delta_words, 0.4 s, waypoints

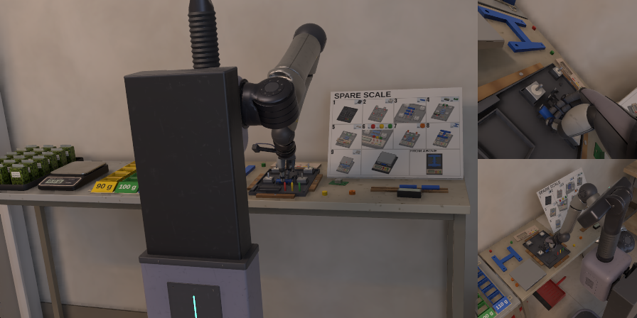R 103 526 1723, -9 100 4, 28 -1 96, 5, tips 14 31 103, 19 49 105, 5 49 104, -8 36 48. Base. Camera 550, -2 25 97, 100 8 0

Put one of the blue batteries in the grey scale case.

R left 1 down 13 near 1 tipaway 0 close 5t505535477i497481491m499481489r500500500 B500500500
